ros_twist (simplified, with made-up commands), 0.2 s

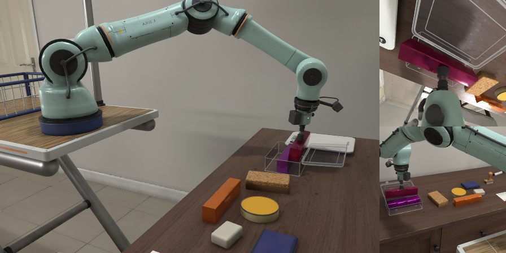R 839 279 85, -10 6 -99, 67 -73 -11, 0. Camera 996 -682 395, -47 84 -27, 88 48 -3

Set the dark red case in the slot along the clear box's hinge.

twist: {linear: {x: 0.007, y: -0.002, z: -0.009}, angular: {x: 0.00, y: 0.00, z: 0.00}}
gripper: {position: 0.000}
